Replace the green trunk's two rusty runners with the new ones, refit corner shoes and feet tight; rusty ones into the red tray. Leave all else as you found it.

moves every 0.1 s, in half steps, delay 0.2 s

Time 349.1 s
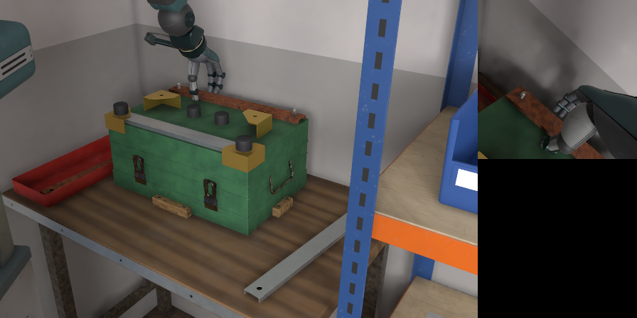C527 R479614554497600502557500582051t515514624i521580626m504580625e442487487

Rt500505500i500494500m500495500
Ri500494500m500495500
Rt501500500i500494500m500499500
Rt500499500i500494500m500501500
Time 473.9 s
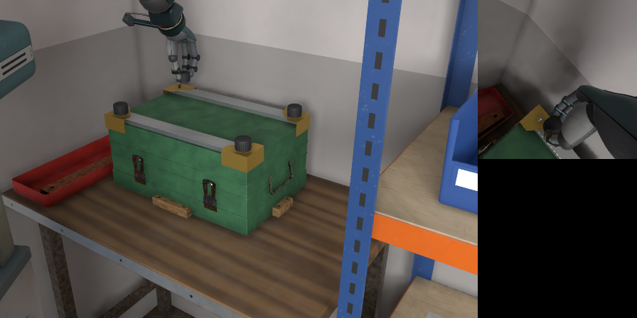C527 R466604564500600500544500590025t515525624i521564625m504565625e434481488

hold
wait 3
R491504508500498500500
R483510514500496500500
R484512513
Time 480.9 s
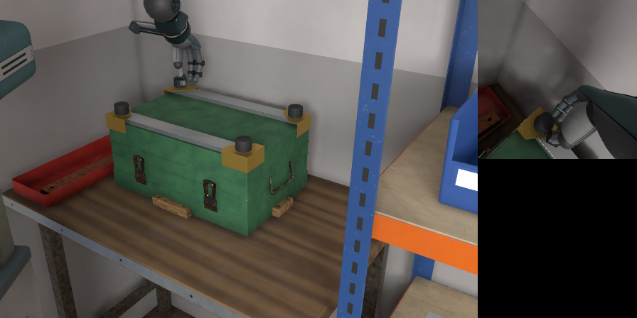C527 R467609567500600500543500590030t511523624i521567625m504568625e434486491

R464500527500494500500t506504500
R456500512502492501500t505506499
R458500488t502504499
R476500469500498500500t499500500
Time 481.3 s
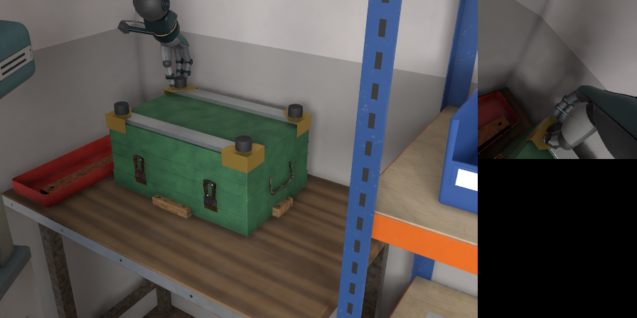C527 R459609570500600500538500592029t516524625i521568625m504568625e430486492

R507498470500504500500
R541500482500508500500
R555500484500510500500
R561502465500512500500
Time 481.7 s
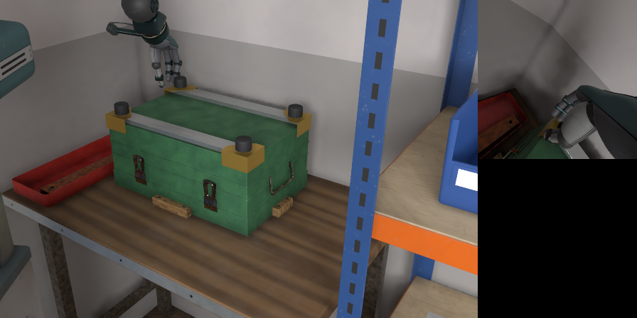C527 R456609565500600500538500592029t516525624i521568625m505570625e431484491

R554502464500510500500m499493499
R544502485499508502500i499494499m500495499
R526502516i499492499m500499500
R505500538500498500500
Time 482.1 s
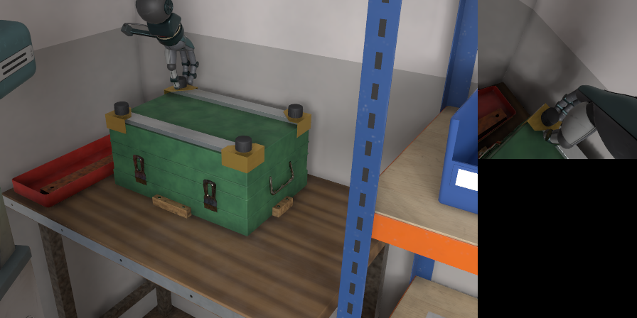C527 R467609561500600501545499589030t516525624i521573626m504568625e436484489

R483500533500494500500i500499500m500501500
R466500513500492500500i501501500
R458500509500492500500
R461500525500492500500t505503500i500501500
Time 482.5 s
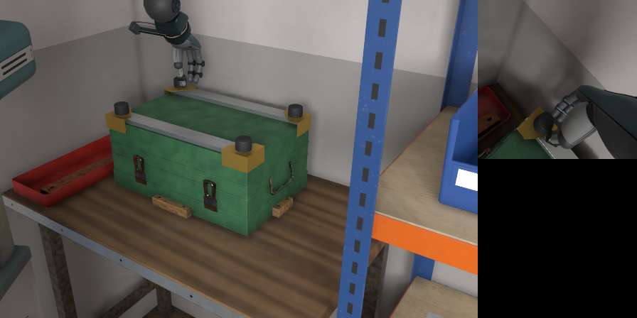C527 R467609567500600500544500590030t511523625i521567625m504568625e434486491

R464500527500492500500
R456500512500492500500t504506499
R459500486
R476500469t500501500
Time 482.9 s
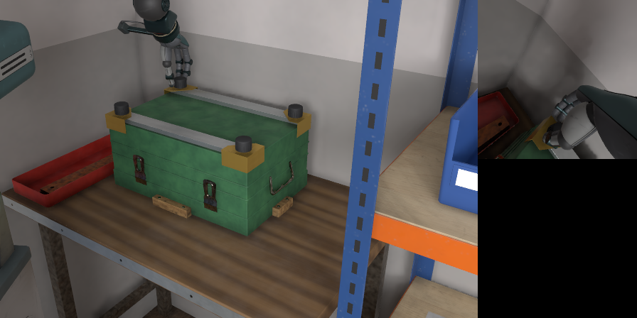C527 R459609570500600499538500592029t515524625i521568625m504568625e430486492

R509498471500504500500t499499500
R540500484500508500500
R555500484500510500500
R559502464500512500500
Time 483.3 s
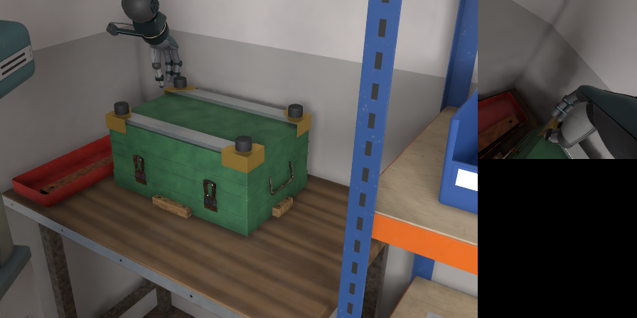C527 R457609566500600500538500592028t516526624i521568625m505570626e431484491

R552502463500512500500m499494498
R544502485i499493499m500495499
R526502516i499491499m500499500
R505502538500498500500
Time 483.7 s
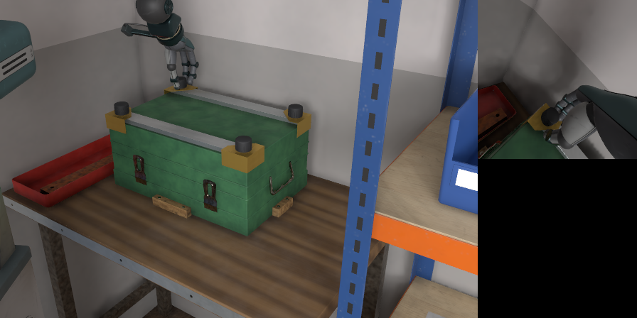C527 R467609561500600501545500589030t516525624i521573626m504568625e436484489

R483500533500496500500i501500500m500501500
R466498513500494500500i500501500
R458500509500492500500
R462500526500492500500t505503500i500501500
